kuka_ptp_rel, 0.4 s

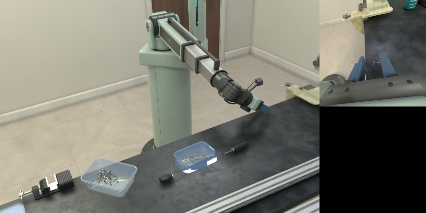R joints -40 83 109 109 52 -90 81, 468 582 30, -58 55 -61, 69 72 -1, 40. Camera 1733 593 792, -80 -31 -52, -32 94 -7

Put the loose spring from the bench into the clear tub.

PTP_REL {A1 -0.51, A2 -0.56, A3 1.7, A4 1.7, A5 0.02, A6 0.17, A7 -0.72}
